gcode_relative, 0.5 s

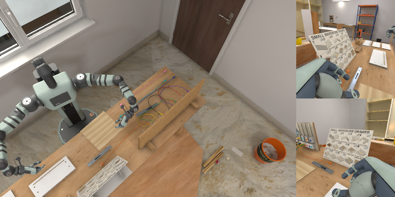R 497 -325 236, -32 72 -62, 91 41 1, 15, tips 12 20 105, 12 59 105, 5 37 62, -8 34 55. L 505 285 236, -39 -68 -62, -87 50 0, 15, tips 13 -20 104, 12 -59 105, 5 -37 62, -8 -34 55. Base. Camera 1157 87 1892, -38 29 -88, 53 84 5

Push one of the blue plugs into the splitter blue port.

T1 G91 G1 X-0.7 Y0.4 Z0.5 A0.0 B0.0 C0.0 S15.3
T2 G91 G1 X-60.1 Y97.3 Z-14.9 A3.4 B-0.6 C15.5 S15.5
